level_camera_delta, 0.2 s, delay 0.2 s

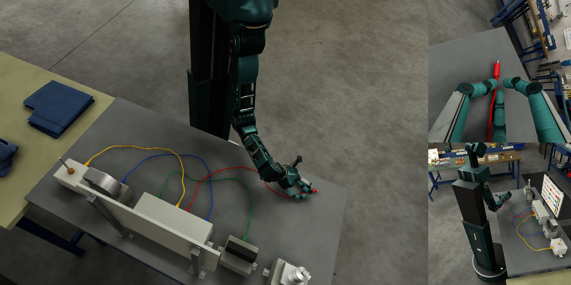R 434 1014 432, 78 53 -34, -10 -43 -90, 13, tips 0 -13 152, 14 8 152, -13 7 152. Base. Camera 1032, 4 83 55, 100 -5 0

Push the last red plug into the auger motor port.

R501507501501500500489t500507500i495497500m504498501 B500500500
